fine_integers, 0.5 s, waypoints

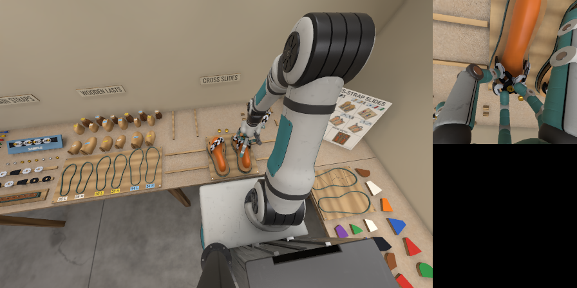R 437 -57 109, 1 1 -100, 72 69 2, 34, tips 0 -26 147, 113 -37 129, 16 19 145, -14 19 145, -113 -37 129. Base. Camera 5 178 862, 49 -7 -87, -15 -99 0
43718,-5707,10869,12354,28778,240,3357,0,-2603,14692,11283,-3659,12922,1639,1875,14508,-1424,1859,14470,-11276,-3693,12918,0,0,0

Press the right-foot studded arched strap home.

43612,-5862,11282,12423,28864,42,5663,0,-3441,14593,11299,-3675,12906,2022,3326,14789,-2314,3411,14849,-11257,-3697,12935,18,-2,-3
